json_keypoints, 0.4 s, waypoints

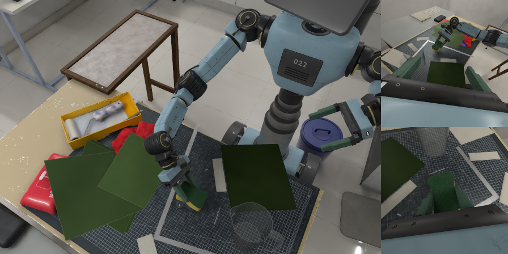R 633 -142 817, 19 70 -69, 98 -9 18, 50. L 388 140 1079, 48 -73 -49, -86 -49 -11, 110. Camera 1006 83 1762, -52 -31 -80, -51 86 0
{"right": {"points": [610.0, -225.3, 900.3, 599.0, -138.5, 811.1, 667.3, -144.9, 823.8]}, "left": {"points": [330.4, 227.5, 1137.1, 332.3, 107.9, 1071.4, 444.3, 172.1, 1086.3]}}

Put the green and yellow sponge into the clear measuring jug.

{"right": {"points": [610.4, -203.5, 943.8, 597.3, -132.6, 841.9, 661.1, -121.5, 864.5]}, "left": {"points": [330.3, 227.4, 1137.1, 332.1, 107.9, 1071.3, 444.2, 172.0, 1086.3]}}
